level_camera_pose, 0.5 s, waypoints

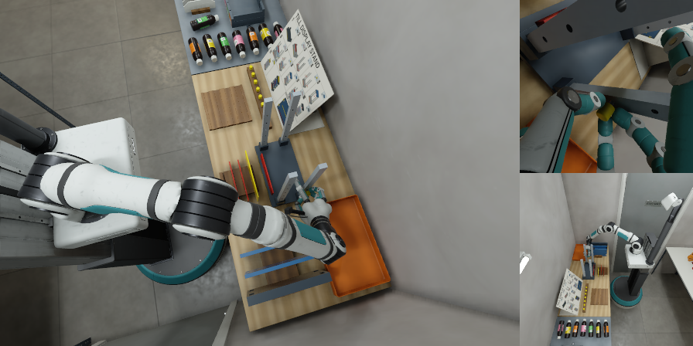R 202 877 208, -5 64 76, 93 -25 27, 15, tips 0 -16 146, 89 -29 145, 8 13 144, -10 12 147, -98 -32 141. Base. Camera 1026, 3 95 31, 100 -3 0
R551719302495564576593475527015t500500500i500500500m500500500r500500500l500500500 B500500500

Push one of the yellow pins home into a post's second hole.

R552720295498567574593474526020t500498499i512496494m503502501r499503499l492498494
